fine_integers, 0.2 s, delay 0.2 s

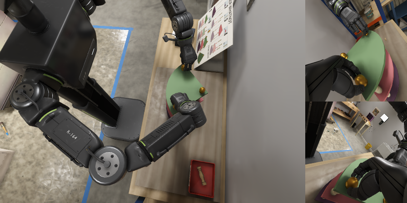R 502 -84 263, 0 0 -100, -48 88 0, 22, tips 12 21 104, 20 55 105, 5 55 105, -8 34 55, -18 33 50. L 518 126 264, 0 0 -100, -51 86 0, 19, tips 12 -23 104, 20 -56 105, 5 -53 105, -8 -36 47, -18 -35 43. Base. Camera 491 -308 941, -14 32 -94, 98 17 -8
50188,-8401,26326,-7753,30385,40,2153,1243,2068,10428,1992,5504,10522,506,5458,10529,-823,3383,5544,-1813,3261,5000,51805,12607,26395,8213,-30290,41,1881,1248,-2301,10426,2000,-5566,10549,545,-5319,10526,-839,-3575,4677,-1838,-3541,4289,0,0,0

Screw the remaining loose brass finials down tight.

50204,-8345,26342,-729,31361,62,443,1442,4201,9825,1884,4655,10268,512,4653,10153,-823,3384,5219,-1712,3316,4665,51815,12385,26419,1111,-31344,36,356,1327,-3686,10028,1877,-4724,10323,526,-4878,10394,-846,-3517,4711,-1793,-3499,4294,0,3,2
